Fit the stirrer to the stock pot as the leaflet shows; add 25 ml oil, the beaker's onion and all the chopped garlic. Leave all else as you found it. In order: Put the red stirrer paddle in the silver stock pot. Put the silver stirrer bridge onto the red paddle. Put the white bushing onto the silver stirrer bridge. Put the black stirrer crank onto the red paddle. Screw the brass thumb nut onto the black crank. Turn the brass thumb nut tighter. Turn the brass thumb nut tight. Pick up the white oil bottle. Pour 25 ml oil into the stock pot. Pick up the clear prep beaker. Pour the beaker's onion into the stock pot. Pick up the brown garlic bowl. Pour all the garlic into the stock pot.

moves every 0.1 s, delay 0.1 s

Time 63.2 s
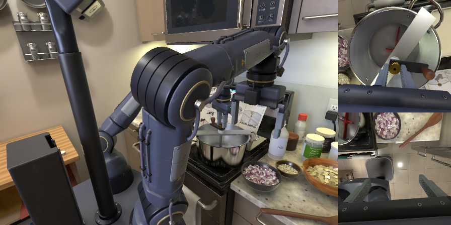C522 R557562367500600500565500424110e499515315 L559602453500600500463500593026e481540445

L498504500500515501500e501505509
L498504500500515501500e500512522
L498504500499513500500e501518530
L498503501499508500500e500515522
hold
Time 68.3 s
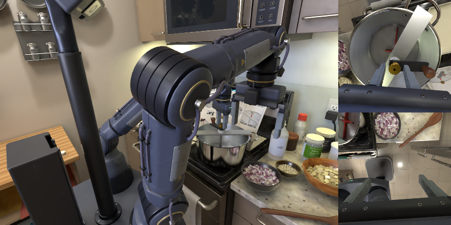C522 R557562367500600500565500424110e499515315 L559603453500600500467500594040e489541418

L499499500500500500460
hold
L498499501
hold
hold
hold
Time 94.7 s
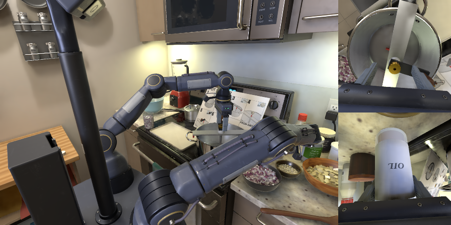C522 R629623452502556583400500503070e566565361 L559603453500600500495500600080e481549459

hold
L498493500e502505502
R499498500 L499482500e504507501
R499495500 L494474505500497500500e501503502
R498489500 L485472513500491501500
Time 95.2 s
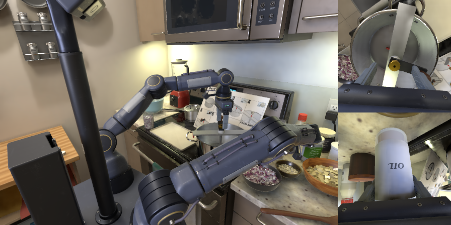C522 R629623452502556583400499503070e566565361 L559598453500600500494500600080e481550460

R493478497 L473480523499484502500
R485466493500500499500e491474487 L463494532499478502500
R474462487496499498500e484461483 L458504537499474502500
R464466481490497497500 L457507537499473503500
R458473478485495497500 L457507537498473503500
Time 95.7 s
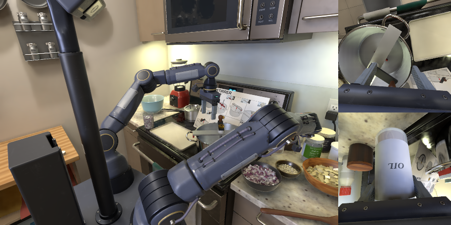C522 R622609448502559581400501502070e562554356 L543594467497600498459500591080e469544468

R457480477483494496500 L458508536497474504500
R456487476482493496500 L458508537496474504500
R457494475482493496500 L459507536495474504500
R457498475481494496500 L458507536494473505500
R458500475481494496500 L459507535493473505500
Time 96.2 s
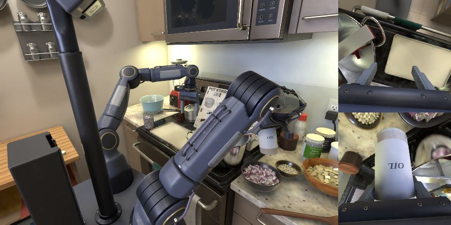C522 R600602434501581559401509489070e545532351 L520598486493599488421502561080e449540477

R458500475481494496500 L460507534492474505500
R459500475481494496500 L460507534492475504500e475506513
R459501475481494495500 L459507535491474504500
R462502475481494495500 L460507534489474503500
R473506478481496495500 L462506534488474501500
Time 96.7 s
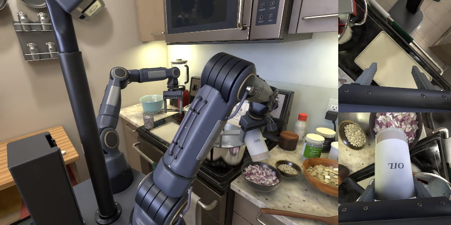C522 R579603421505595530404513476070e529520348 L499602504496595470401502517080e434542482

R489511483481498495500 L462506534487474499500
R500515487482499494500 L463506534486474499500
R504515488482500493500 L464506534485474499500
R503510489482500493500 L464506533485474497500
R503502490482500493500 L463505535485473495500
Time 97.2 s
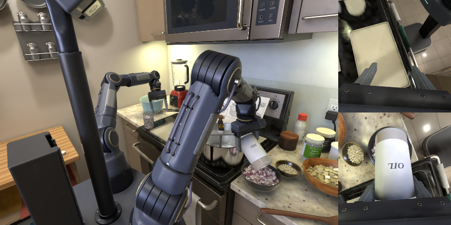C522 R576610413516599498406515469070e525519354 L478605521519584450405502468080e421549488

R502497491483500493500 L464505535485474494500
R502496492483500493500 L466504535485475492500
R502496494485500494500 L466504537485474489500
R501498495488500495500e501506518 L466504538485473487500
R501499496491500497500 L468508535487475487500
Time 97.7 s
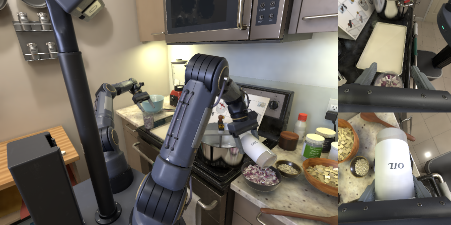C522 R577609410528591471408517464070e522521367 L459608541557563447431501427080e409564494

R501500496493500498500 L470515533488477486500
R501499497496500498500 L475521528491480486500
L481524520494485489500
R499499498499500499500 L488519512497491493500
hold
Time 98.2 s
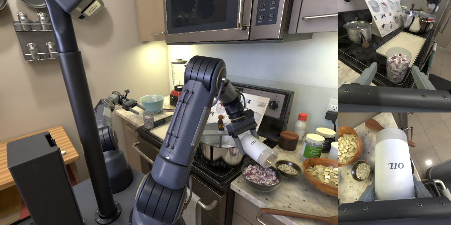C522 R578609409532588463409517463070e522522371 L445618556585539464461500408080e402587498

R500499499 L500501499500499500500
hold
L500499497500500500500
hold
L500499498
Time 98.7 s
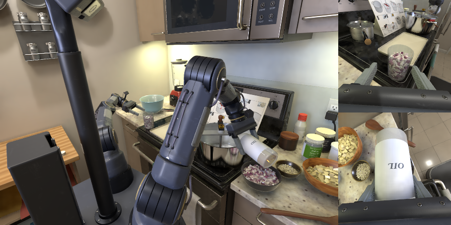C522 R578609409532587463409517463070e522523371 L444619556586537465463500407080e402591499

hold
R501499497
hold
R501499497
hold
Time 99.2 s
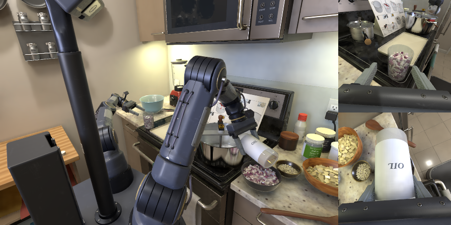C522 R578609409532587463409517463070e522523371 L444619556586537465463500407080e403591499

hold
hold
hold
hold
hold
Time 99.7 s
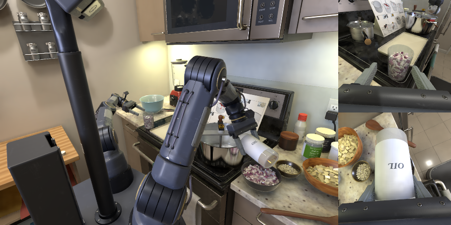C522 R578609408532587463409517463070e522523371 L444619556586537465463500407080e403591499

hold
hold
R500497498497500499500
R500495498494500498500
R500494498492500497500
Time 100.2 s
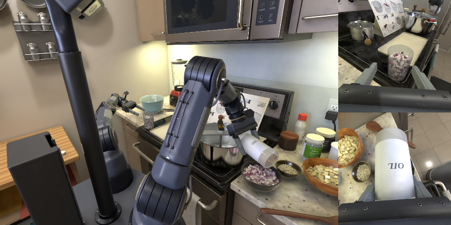C522 R578609408533586461409517462070e522523371 L444619556586537465463500407080e403591499

R500495498493500497500
R500496497495500498500
R500496498497500499500
R500497498498500499500
hold
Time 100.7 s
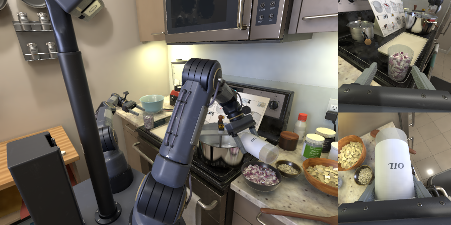C522 R578607408536581453410517461070e521524376 L444619556586537465463500407080e403591499

hold
hold
hold
hold
hold
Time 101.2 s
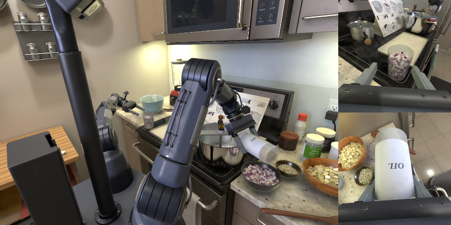C522 R579607408536580453410518461070e521524376 L444619556586537465463500407080e403591499

hold
hold
hold
hold
hold
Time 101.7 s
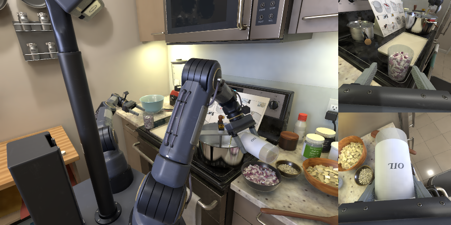C522 R579607408536580453410518461070e521524376 L444619556586537465463500407080e403591499

hold
hold
hold
hold
hold
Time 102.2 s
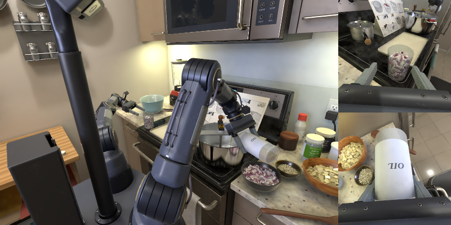C522 R579607408536580453410518461070e521524376 L444619556586537465463500407080e403591499

hold
hold
R499500499501500501500
R499501499502500501500
R500502499503500501500
